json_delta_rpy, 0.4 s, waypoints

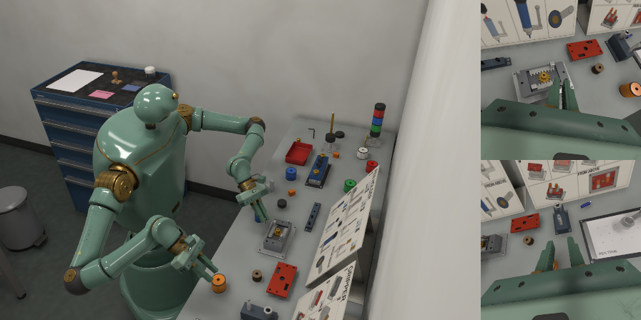R 502 -352 159, 74 0 -67, 0 -100 0, 26. L 562 -29 118, 61 -36 -71, -50 -87 2, 7. Base. Camera 910 -1028 1157, -32 74 -59, 93 37 -4

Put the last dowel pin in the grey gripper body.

{"right": {"position": {"x": 0.3, "y": 0.1, "z": -0.1}}, "left": {"position": {"x": -12.0, "y": -16.8, "z": -17.1}, "rotation": {"roll": -0.1, "pitch": 0.2, "yaw": -1.2}, "grip": 0.00}, "base": {"forward": -0.2, "left": -0.1, "turn_left": 0.0}}
